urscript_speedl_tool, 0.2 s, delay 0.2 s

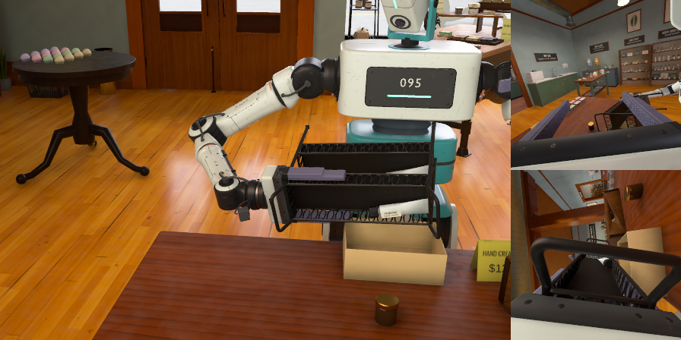R 183 487 1103, 94 -12 -32, 19 96 22, 100. L 527 258 1070, -93 7 -35, -36 -1 93, 128. Camera 635, 0 36 93, 100 0 0

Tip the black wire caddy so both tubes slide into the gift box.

speedl(in_tool([-0.014, -0.031, 0.003, -0.02, 0.02, 0.64]), a=5) # right
rq_move(76) # right
speedl(in_tool([0.000, 0.000, 0.000, 0.00, 0.00, 0.00]), a=5) # left
rq_move(0) # left
